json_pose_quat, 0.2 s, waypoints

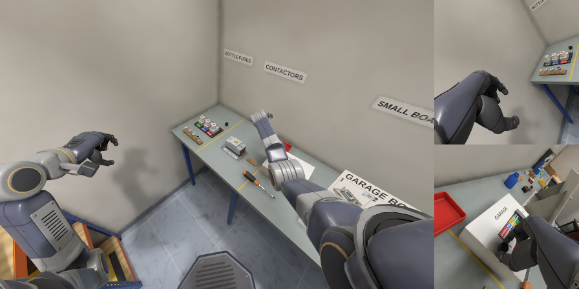R 553 -388 98, -4 -2 -100, -63 -78 4, 7, tips 16 33 124, 15 65 126, 7 45 62, -10 43 56, -22 42 50. L 467 283 347, 38 -6 -92, -91 14 -39, 32, tips 15 -15 124, 15 -78 126, 7 -44 74, -10 -40 66, -22 -39 59. Base. Camera 112 -12 724, 66 -10 -74, -15 -99 0
{"right": {"position": [0.553, -0.388, 0.098], "rotation": [0.014, 0.942, -0.334, -0.015], "gripper": 0.007, "thumb": [0.016, 0.033, 0.124], "index": [0.015, 0.065, 0.126], "middle": [0.007, 0.045, 0.062], "ring": [-0.010, 0.043, 0.056], "little": [-0.022, 0.042, 0.050]}, "left": {"position": [0.467, 0.283, 0.347], "rotation": [0.129, -0.640, 0.743, -0.149], "gripper": 0.032, "thumb": [0.015, -0.015, 0.124], "index": [0.015, -0.078, 0.126], "middle": [0.007, -0.044, 0.074], "ring": [-0.010, -0.040, 0.066], "little": [-0.022, -0.039, 0.059]}, "base": [0.000, 0.000, 0.000]}

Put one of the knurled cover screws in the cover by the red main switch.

{"right": {"position": [0.552, -0.389, 0.102], "rotation": [0.013, 0.985, -0.170, -0.010], "gripper": 0.011, "thumb": [0.015, 0.030, 0.124], "index": [0.015, 0.067, 0.126], "middle": [0.007, 0.044, 0.063], "ring": [-0.010, 0.042, 0.056], "little": [-0.021, 0.041, 0.051]}, "left": {"position": [0.467, 0.283, 0.346], "rotation": [0.128, -0.636, 0.747, -0.147], "little": [-0.021, -0.039, 0.059]}}
